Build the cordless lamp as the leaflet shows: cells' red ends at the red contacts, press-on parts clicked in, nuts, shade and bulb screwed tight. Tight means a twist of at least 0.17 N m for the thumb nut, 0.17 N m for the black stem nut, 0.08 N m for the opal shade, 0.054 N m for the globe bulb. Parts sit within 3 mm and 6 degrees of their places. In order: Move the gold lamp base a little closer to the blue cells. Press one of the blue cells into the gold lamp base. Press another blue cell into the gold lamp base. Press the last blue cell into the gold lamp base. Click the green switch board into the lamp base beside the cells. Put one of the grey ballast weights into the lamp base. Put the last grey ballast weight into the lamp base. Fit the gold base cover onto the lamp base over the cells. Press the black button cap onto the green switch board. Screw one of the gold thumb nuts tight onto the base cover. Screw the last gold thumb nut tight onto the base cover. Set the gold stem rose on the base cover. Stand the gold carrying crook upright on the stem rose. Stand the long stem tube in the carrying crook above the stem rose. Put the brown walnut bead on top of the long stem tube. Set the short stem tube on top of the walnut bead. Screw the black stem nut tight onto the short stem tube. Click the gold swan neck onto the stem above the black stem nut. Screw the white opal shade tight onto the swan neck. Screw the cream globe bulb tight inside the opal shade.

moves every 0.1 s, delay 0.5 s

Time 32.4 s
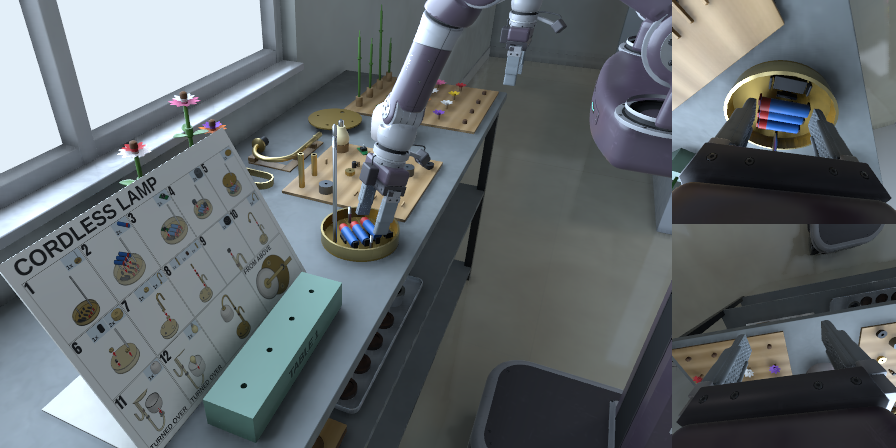C533 R614609592500600500458500409094e630491560 L517645477477597489538499408071e557527465

hold
hold
L501503499
L500507499
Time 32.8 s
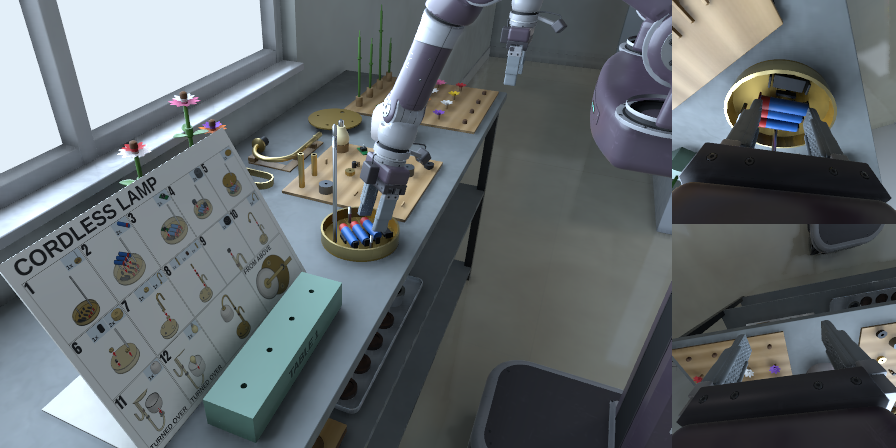C533 R614609592500600500458500409094e630491560 L517645477477597489538499408036e557527465

L500509499
L500510499
L500514498
L499513498
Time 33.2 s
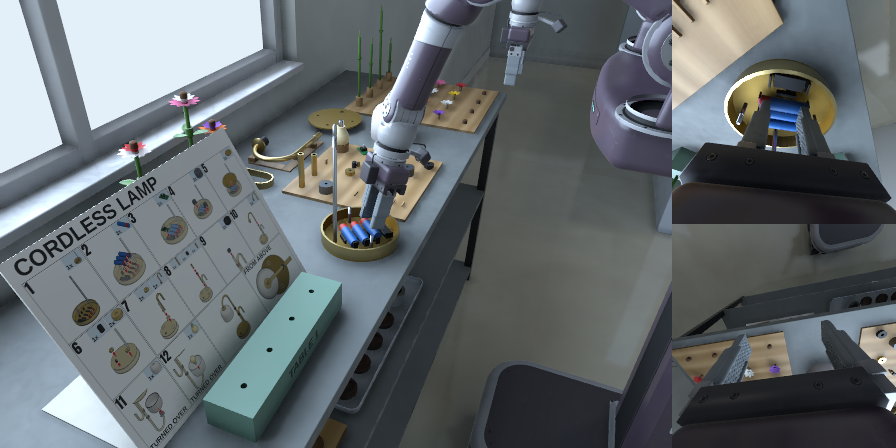C533 R615609592500600500458500409094e630491560 L517645477477597489538499408036e557528465

L499513498
hold
hold
L500502498
